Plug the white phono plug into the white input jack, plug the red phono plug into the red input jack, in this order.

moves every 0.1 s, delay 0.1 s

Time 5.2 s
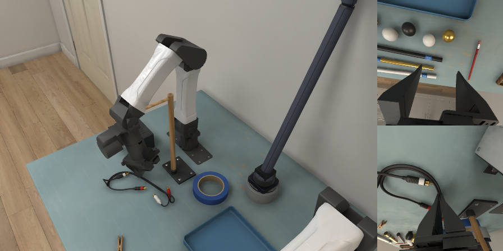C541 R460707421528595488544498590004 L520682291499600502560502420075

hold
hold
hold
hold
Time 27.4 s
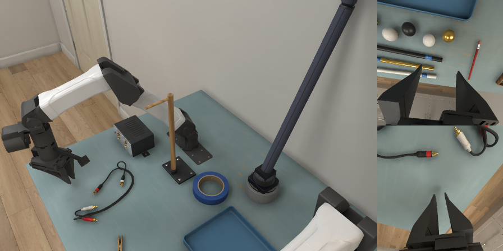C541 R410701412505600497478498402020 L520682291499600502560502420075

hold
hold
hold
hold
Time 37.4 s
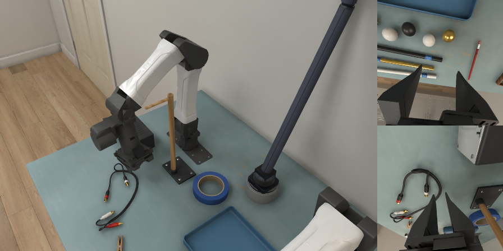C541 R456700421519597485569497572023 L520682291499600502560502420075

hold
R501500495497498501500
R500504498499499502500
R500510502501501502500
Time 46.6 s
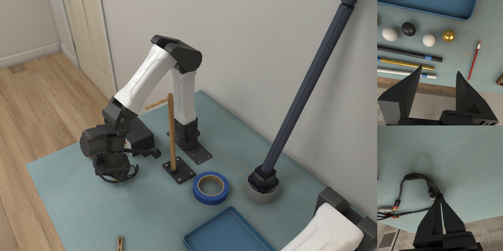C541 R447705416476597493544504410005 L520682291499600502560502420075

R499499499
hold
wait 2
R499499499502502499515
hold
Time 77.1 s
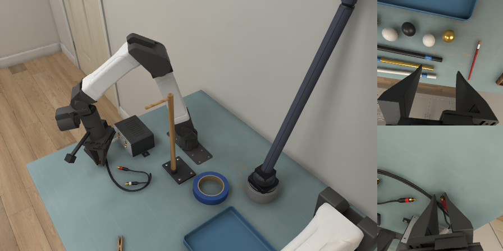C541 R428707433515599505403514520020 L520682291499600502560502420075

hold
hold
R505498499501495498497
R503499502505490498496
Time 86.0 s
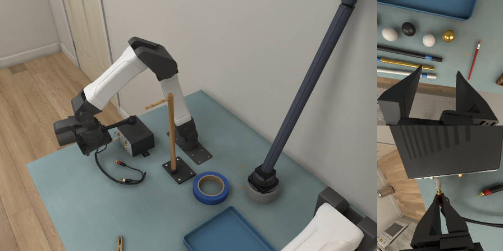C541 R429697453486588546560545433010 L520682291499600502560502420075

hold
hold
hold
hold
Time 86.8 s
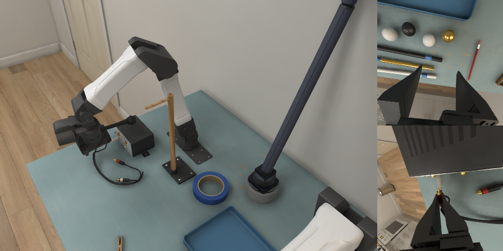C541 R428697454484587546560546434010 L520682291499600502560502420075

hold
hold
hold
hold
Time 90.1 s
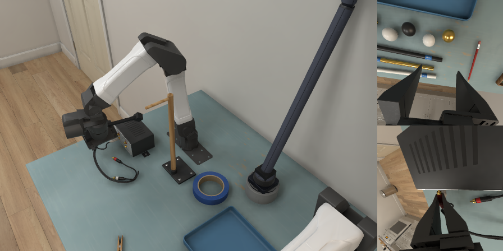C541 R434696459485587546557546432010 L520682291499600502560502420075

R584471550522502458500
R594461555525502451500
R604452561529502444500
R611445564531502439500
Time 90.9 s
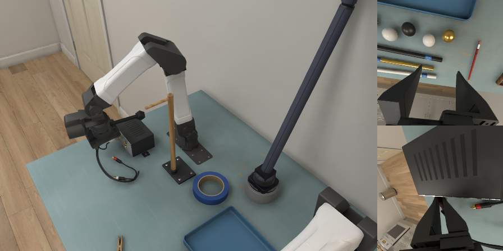C541 R438697461490587548559544432010 L520682291499600502560502420075

R563473539519501466500
R536485522512500481500
R511495506505500495500
R495500497501500502500
R483502490498500507500
R481503489497500508500
R483502491
R491501496499501504500
R499500500501501501500
R500499501501501500500
hold
R500499501
hold
R499499501501500500510
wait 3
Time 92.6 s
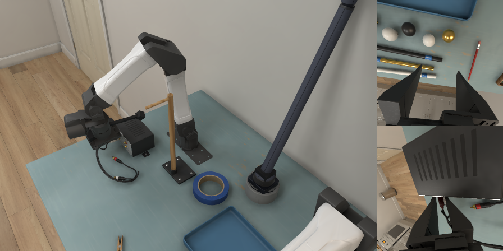C541 R436696460487587548558545433020 L520682291499600502560502420075

R499499500
R499495495499501499500
R498489489497501497504
R495481485494500495500
R490473481490500493508
R489469478485499489500
R490467477480499485508
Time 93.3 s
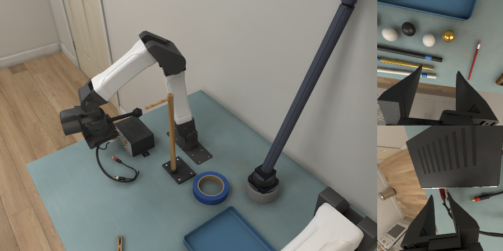C541 R432691457487589543558542430032 L520682291499600502560502420075

R491467478476498481500
R491468481474498479505
R491473482474497480500
R492480481476496483500
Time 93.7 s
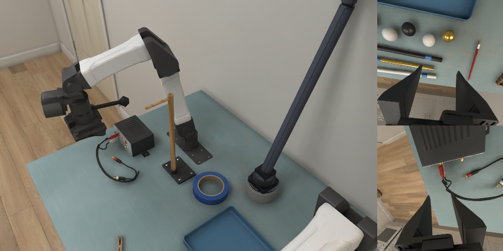C541 R425680451494597524560523423045 L520682291499600502560502420075

R498489484482496486500
hold
hold
hold
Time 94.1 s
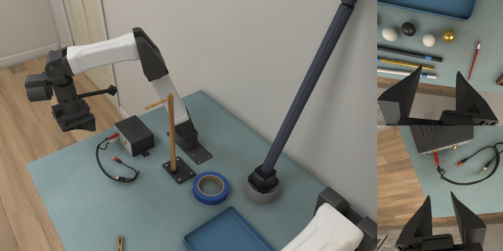C541 R422675447502600508563505423045 L520682291499600502560502420075

hold
hold
R500501499498499497500
hold
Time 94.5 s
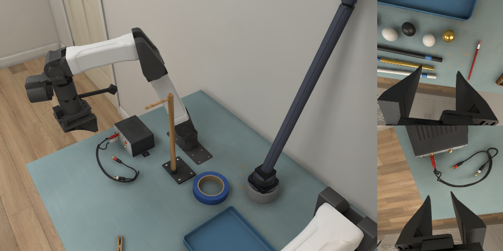C541 R423675447505600507564502423045 L520682291499600502560502420075

hold
hold
hold
hold
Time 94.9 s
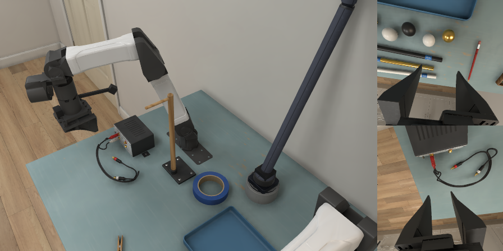C541 R423675447505600507564502423045 L520682291499600502560502420075

hold
hold
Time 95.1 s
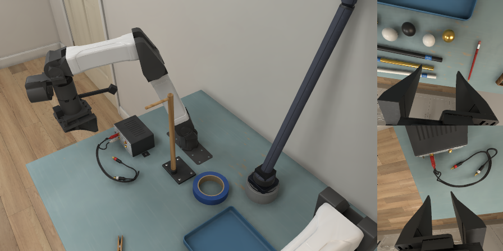C541 R423675446505600507564502423045 L520682291499600502560502420075

hold
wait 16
R500502499
done
